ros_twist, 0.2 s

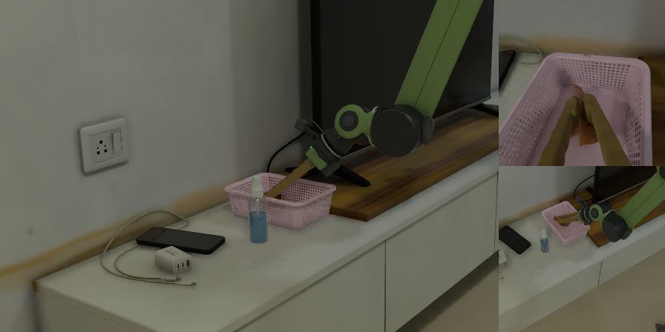R 595 774 38, 26 72 -64, 94 -34 0, 3. Camera -997 946 563, 96 -8 -27, -10 -99 -4

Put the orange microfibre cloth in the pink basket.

twist: {linear: {x: 0.009, y: 0.006, z: -0.034}, angular: {x: 0.00, y: 0.01, z: -0.02}}
gripper: {position: 0.043}
